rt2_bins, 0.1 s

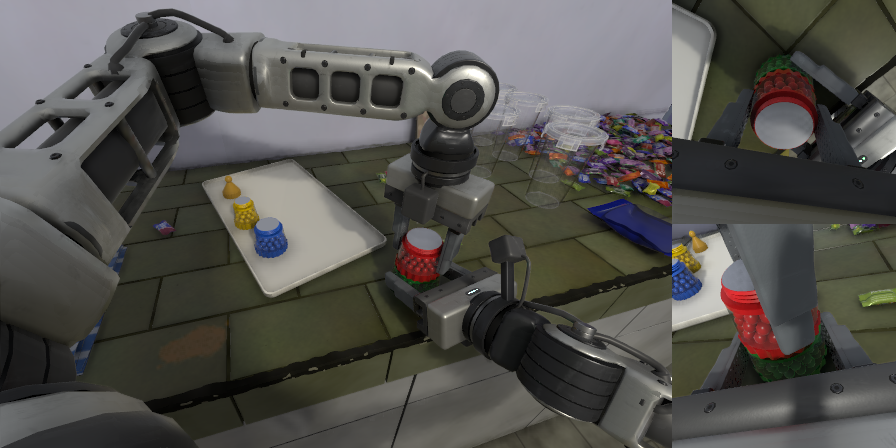R 433 128 26, 48 81 -33, 86 -51 1, 69. L 432 126 70, 0 0 -100, -17 -99 0, 59. Base. Head 34 38. Camera 111 49 356, 65 45 -61, 57 -83 0

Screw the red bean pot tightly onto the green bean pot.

0 128 128 128 128 128 128 109 128 128 128 128 128 128 128 128 128 128 128 128
